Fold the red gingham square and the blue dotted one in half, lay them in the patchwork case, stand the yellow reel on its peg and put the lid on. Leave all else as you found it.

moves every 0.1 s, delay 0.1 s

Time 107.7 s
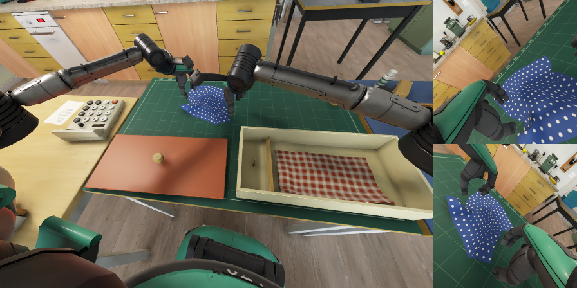C556 R509589348499600499498501600044t515517624i524576625m506576625r490540566l479539560e580542273 L466590375500600500461500408044t515482624i523424625m507423625r490460566l478461560e396537289

R507497501500503500500 L491499485
hold
L499500497
R500501499
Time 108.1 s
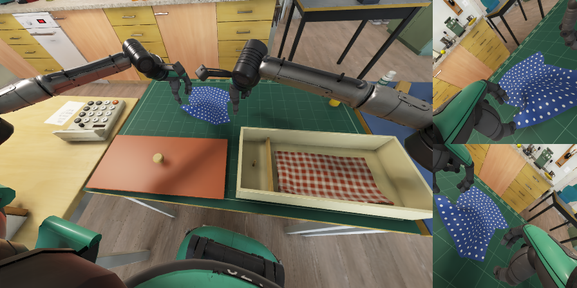C556 R512587349499600498503502600044t515517624i524576625m506576625r490540566l479539560e581542273 L462590369500600500461500408044t515482624i523424625m507423625r490460566l478461560e391536284

hold
hold
hold
R500501498
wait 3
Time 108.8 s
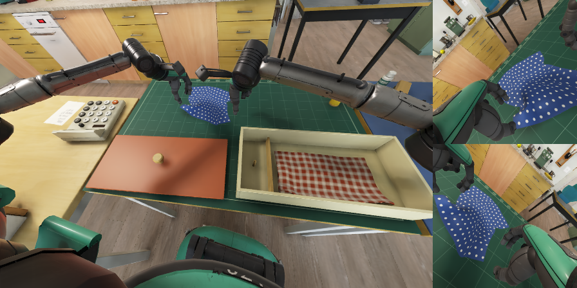C556 R512588349500600498503502600044t515517624i524576625m506576625r490540566l479539560e581542273 L462590369500600499461499408044t515482624i523424625m507423625r490460566l478461560e391536284

Lt500505500i500495500m500495500
Lt500511500i500489500m500490500
L500501498t500515500i500485500m500485500
hold
hold
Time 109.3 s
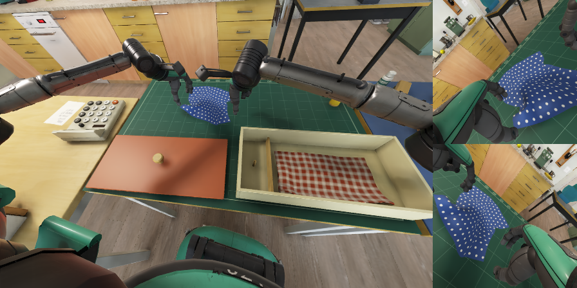C556 R512588349500600498503502600044t515517624i524576625m506576625r490540566l479539560e581542273 L462590368500600499461499408069t515495625i524410625m507411625r490460566l478461560e391536284

hold
hold
L501501498
L502502498
L503502497
